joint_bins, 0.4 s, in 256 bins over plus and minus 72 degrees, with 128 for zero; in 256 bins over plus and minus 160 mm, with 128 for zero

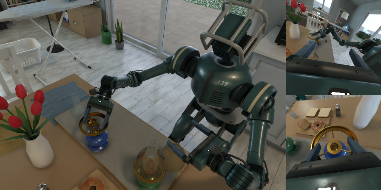R joints 48 39 -25 94 -123 70 -3, 631 -238 154, 69 38 -61, 49 -87 1, 86. L joints 52 27 -7 90 -64 89 -31, 485 139 331, -3 -100 -7, -98 2 17, 110. Torso joints 262. Base. Camera 901 379 880, -52 -56 -64, -76 65 4

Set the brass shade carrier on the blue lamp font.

127 128 128 127 128 127 127 212 128 128 128 128 128 128 128 255 128 128 128 128
